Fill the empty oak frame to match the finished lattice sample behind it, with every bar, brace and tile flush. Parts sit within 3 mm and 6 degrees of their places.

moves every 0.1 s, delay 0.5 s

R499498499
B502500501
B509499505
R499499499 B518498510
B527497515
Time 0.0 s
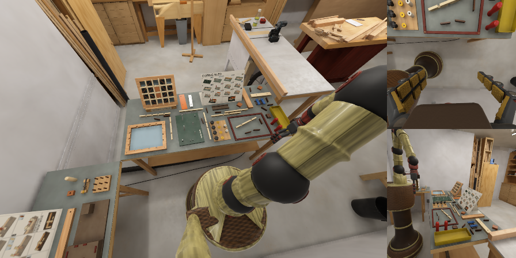C560 R640686335499600500598501521132e582544287

B534497519
B539497522
B542497523
B543497523
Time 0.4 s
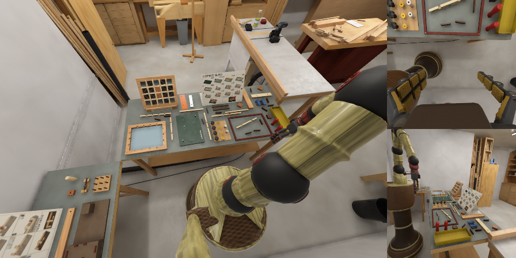C560 R640686336499600500598501521132e582544288

B541497522
B536497520
B530497517
B522498512
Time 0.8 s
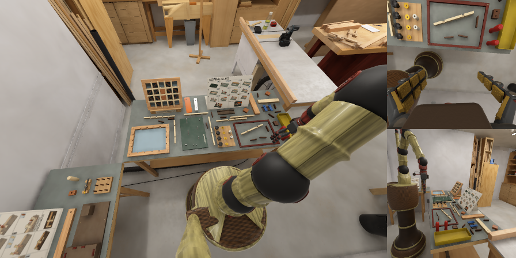C560 R640687335499600499598501521132e581544288

B512499507
hold
hold
hold
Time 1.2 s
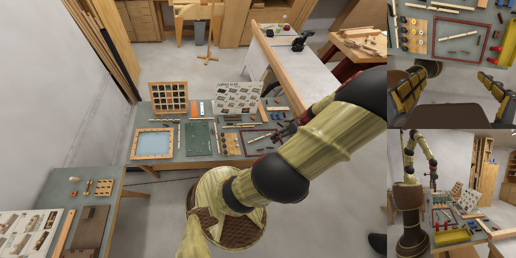C560 R640686334499600499598501521132e582544286

hold
hold
hold
hold
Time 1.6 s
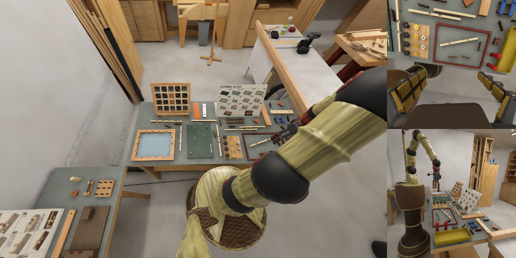C560 R640686334499600500598501521132e582544287

hold
hold
hold
R491499502500498500460
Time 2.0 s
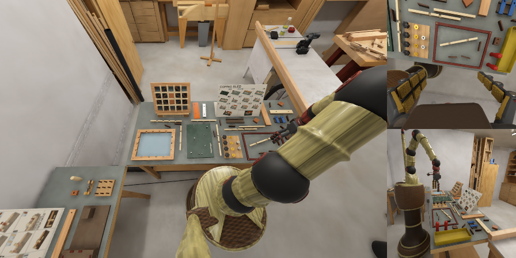C560 R640686335499600499598501521132e582544287

R481499506500497500460
R468499510500495500460
R459499513500493500500
R451500516500491500500
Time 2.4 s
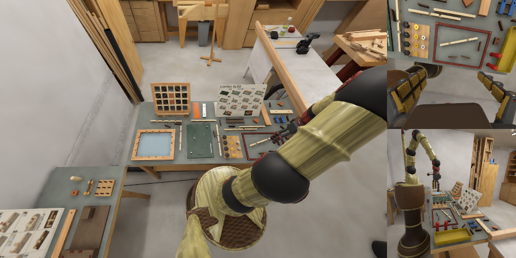C560 R640686335499600500598501521132e582544288

R447502517501490500460
R445503518501490501460
R445503518501490501460
R445503519500490501460
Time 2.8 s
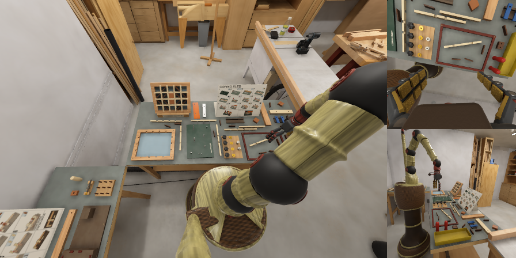C560 R629687339500600499596500527126e576543288

R445503519500490501460
R445505518500490502460
R445505518501491502460
R445506518501491501460
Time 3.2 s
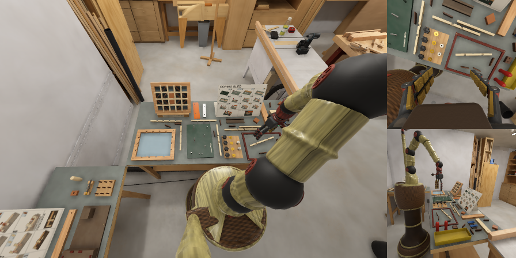C560 R608688347501600499592500540091e567541290

R445506518501490501467
R445507518501490501500
R445507519501490502500
R445508519501490502500
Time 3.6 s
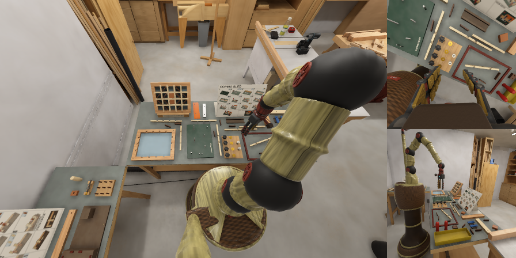C560 R584691356501600499585500553050e559541293

R446508519500490501500
R446509518500490501500
R446510519501490501500
R446511518501491502500
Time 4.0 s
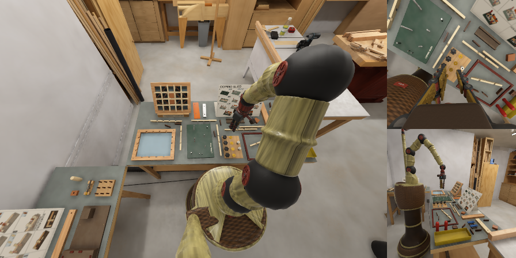C560 R565694363501600499578500563022e552542299

R446511519501491502500
R447511518500490501500
R447512519500490501500
R447512519501490501500
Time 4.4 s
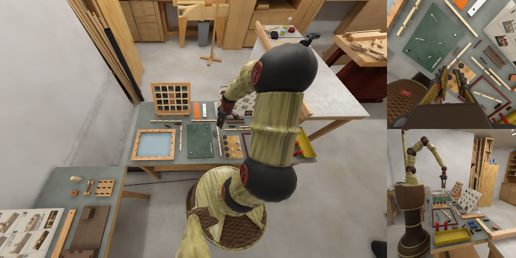C560 R541698372501600499567500574022e543546306

R447513519501491502500
R448513518501491502500
R449514519500491501500
R449514519500490501500
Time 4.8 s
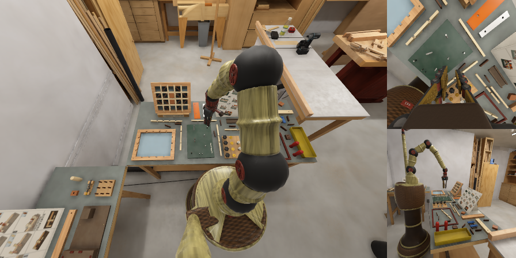C560 R523703378501600499558500582022e533551314

R449515519501490501500
R449515518501490501500
R449515518501491501500
R449516518501491502500
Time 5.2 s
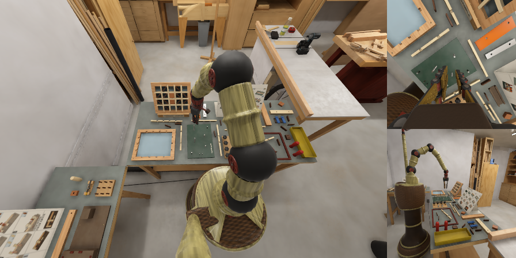C560 R502709386501600499547500588022e522559321

R450517518501491502500
R450517519501490501500
R450517519500490501500
R450518518500491501500
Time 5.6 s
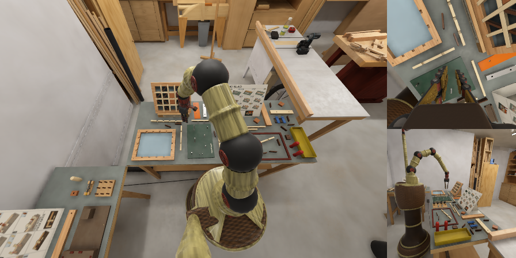C560 R478716395501600499533500594021e510569328

R451519518501491501500
R452518517501491501500
R454517516501492501500
R461515515501493501500
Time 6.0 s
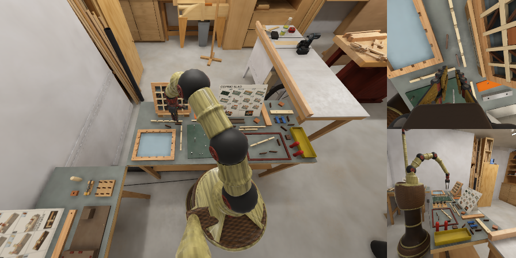C560 R460723401501600499522501598022e498582334

R468513512501494502500
R478509509501495502500
R485505506
R493503502501498501500
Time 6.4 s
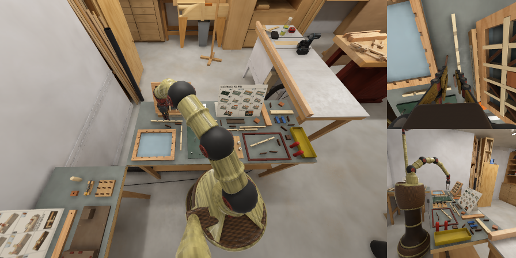C560 R441731408501600499510501600022e488598338

R498503500
hold
hold
hold
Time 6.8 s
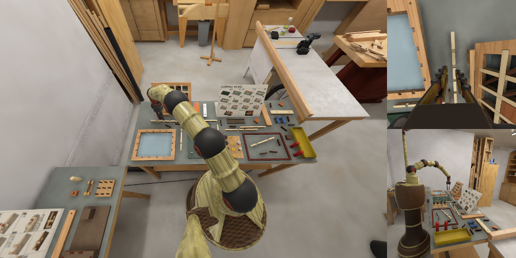C560 R430736412500600499503501600021e483609339

R502498499
hold
hold
hold
